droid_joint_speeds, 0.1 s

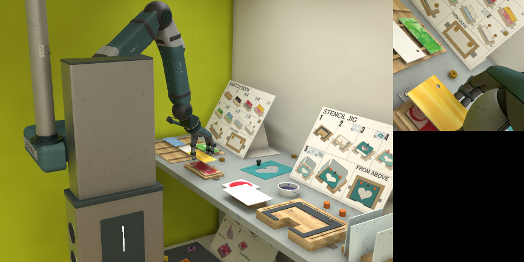R joints 75 45 122 -26 5, 204 -476 63, 6 -1 -100, 18 -98 2, 56, tips 15 11 125, 21 83 126, 4 80 126. Torso joints 696. Base. Camera -1385 461 683, 83 -48 -27, -50 -87 0

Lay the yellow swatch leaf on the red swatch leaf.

[0.08, 0.20, -0.01, -0.24, 0.03, 0.57, 0.000, 0.000, 0.000, 0.000, 0.000, 0.000, 0.000, 0.000, 0.000, 0.001, -0.006, 0.000, 0.00]
